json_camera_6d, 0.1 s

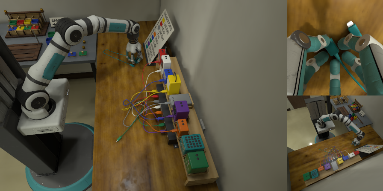R -62 -249 1336, 2 65 76, -86 -38 34, 29, tips 0 -27 148, 20 -7 147, 11 16 147, -13 17 146, -18 -6 147. Base. Camera 906, 1 -63 -78
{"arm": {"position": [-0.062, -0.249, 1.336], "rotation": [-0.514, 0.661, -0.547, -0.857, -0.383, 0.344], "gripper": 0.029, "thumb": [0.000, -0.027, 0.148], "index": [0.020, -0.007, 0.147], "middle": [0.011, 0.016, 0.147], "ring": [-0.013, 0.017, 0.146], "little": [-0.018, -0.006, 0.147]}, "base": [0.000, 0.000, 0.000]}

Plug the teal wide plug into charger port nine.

{"arm": {"position": [-0.066, -0.245, 1.343], "rotation": [-0.514, 0.661, -0.546, -0.858, -0.391, 0.334], "gripper": 0.017, "thumb": [0.000, -0.016, 0.147], "index": [0.015, -0.005, 0.147], "middle": [0.008, 0.012, 0.147], "ring": [-0.010, 0.013, 0.146], "little": [-0.013, -0.004, 0.147]}, "base": [0.000, 0.000, 0.000]}
